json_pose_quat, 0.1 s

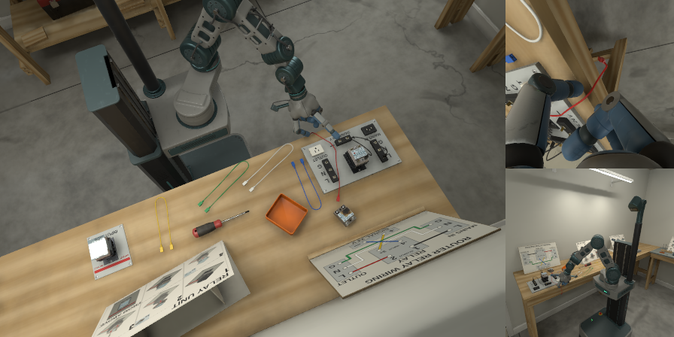R 429 -221 877, 18 -41 -89, 92 40 0, 28, tips 0 -25 157, -24 0 99, 0 23 157, -126 0 136. Base. Camera 77 -739 1996, 8 38 -92, 93 -37 -7
{"arm": {"position": [0.429, -0.221, 0.877], "rotation": [0.194, 0.532, 0.814, -0.126], "gripper": 0.028, "thumb": [0.000, -0.025, 0.157], "index": [-0.024, 0.000, 0.099], "middle": [0.000, 0.023, 0.157], "ring": [-0.126, 0.000, 0.136]}, "base": [0.000, 0.000, 0.000]}

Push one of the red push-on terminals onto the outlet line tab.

{"arm": {"position": [0.426, -0.216, 0.876], "rotation": [0.207, 0.530, 0.811, -0.137], "gripper": 0.036, "thumb": [0.000, -0.029, 0.159], "index": [-0.023, 0.000, 0.099], "middle": [0.000, 0.026, 0.158]}}
